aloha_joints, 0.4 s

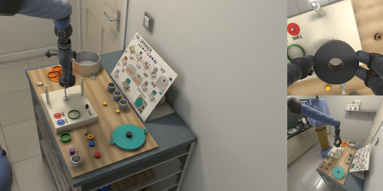R joints 105 27 -125 109 -59 4 79, 704 -116 181, 0 0 -100, -1 100 0, 68, tips 0 -46 176, 15 44 178, -15 45 178. Torso joints 895. Base. Camera 806 -1327 1141, 17 74 -65, 98 -14 11
[1.838, 0.467, -2.184, 1.908, -1.035, 0.066, 1.379, 0.44, 0.000, -0.046, 0.176, 0.015, 0.044, 0.178, -0.015, 0.045, 0.178, 0.895, 0.000, 0.000, 0.000]

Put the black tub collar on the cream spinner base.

[1.768, 0.465, -2.221, 1.893, -0.987, -0.002, 1.361, 0.35, 0.000, -0.032, 0.175, 0.015, 0.034, 0.177, -0.015, 0.035, 0.177, 0.896, 0.000, 0.000, -0.001]
